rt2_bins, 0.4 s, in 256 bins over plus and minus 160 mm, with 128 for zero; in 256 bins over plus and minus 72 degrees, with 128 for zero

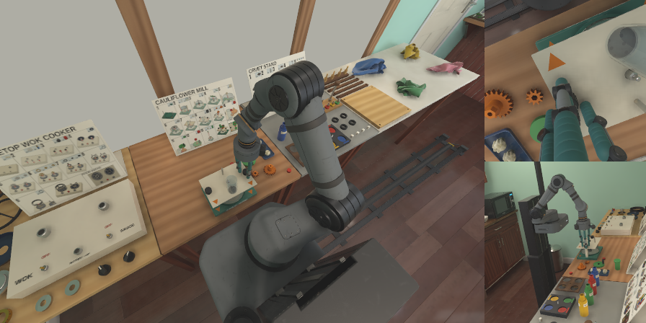R 373 -112 117, 0 0 -100, -33 94 0, 39. Base. Head -31 55. Camera 1 132 834, 49 -29 -82, -52 -86 0

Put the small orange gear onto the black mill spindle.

0 128 127 145 128 128 132 176 128 128 128 128 128
